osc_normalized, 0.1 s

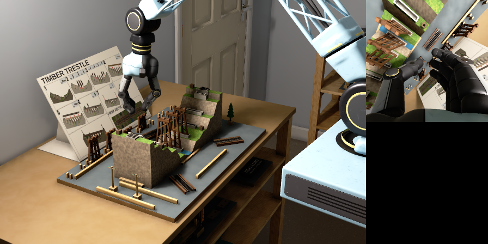R 803 21 176, 6 7 -100, 74 67 10, 17, tips 0 -21 176, 30 19 178, 0 19 178, -30 19 178. Base. Camera -278 1166 834, 56 -72 -42, -79 -61 -1

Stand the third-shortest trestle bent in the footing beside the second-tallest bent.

[0.045, 0.046, -0.023, -0.004, 0.000, -0.111, 0.77, 0.000, 0.000, 0.000, 0.000, 0.000, 0.000, 0.000, 0.000, 0.000, 0.000, 0.000, 0.000, 0.000, 0.000, 0.000]
